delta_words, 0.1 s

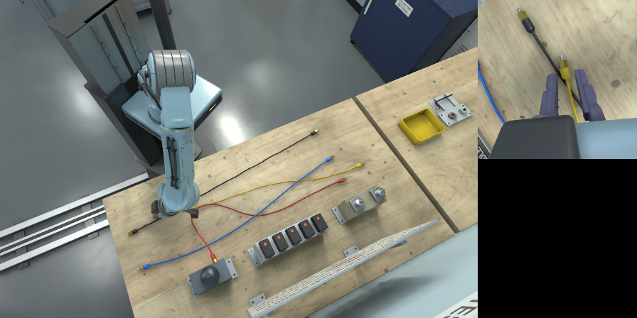R -256 925 226, -53 84 -8, -14 1 99, 22. Camera 975, 1 91 42, 100 -1 0

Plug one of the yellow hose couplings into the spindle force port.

R left 3 down 15 near 1 ccw 2
